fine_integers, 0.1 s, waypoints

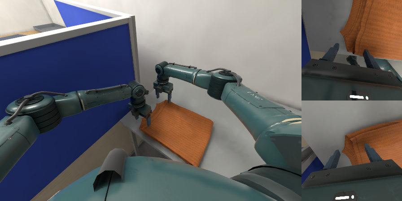R 577 -233 57, -10 -8 -99, -79 -61 13, 76. L 448 -68 57, -10 -8 -99, -78 -62 13, 75. Base. Head -15 46. Camera 107 -21 565, 67 -18 -72, -26 -97 0
57745,-23290,5729,27159,-13353,-885,7594,44780,-6772,5652,27261,-13168,-840,7521,0,0,0,-2630,8017

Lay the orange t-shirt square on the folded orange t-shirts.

57711,-23272,5548,27249,-13309,-810,7594,44760,-6684,5468,27275,-13178,-827,7521,0,-10,-2,-2533,8010
